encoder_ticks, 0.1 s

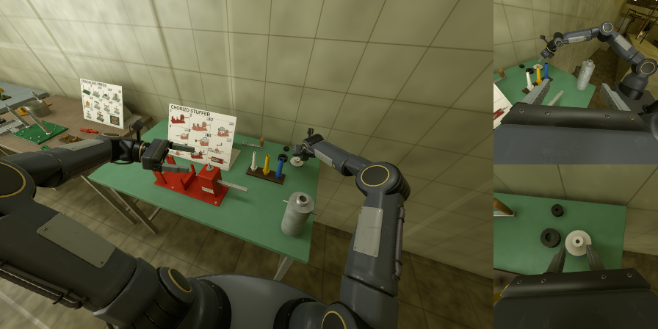R joints 8 66 25 53 118 -39 30, 769 -172 95, 57 3 -82, 3 -100 -2, 41. L joints 55 18 28 94 45 89 70, 427 263 338, 18 -95 -26, -97 -22 14, 100. Torso joints 538. Base. Head 8 46. Camera 53 13 732, 69 10 -72, 15 -99 0
2141,2801,2333,2656,3386,1606,2394,41,2676,2253,2364,3121,2555,3059,2840,100,538,0,0,2048,2144,2571

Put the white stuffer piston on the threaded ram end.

2144,2807,2330,2655,3382,1603,2388,58,2676,2253,2364,3121,2555,3059,2840,100,538,0,0,2048,2143,2571
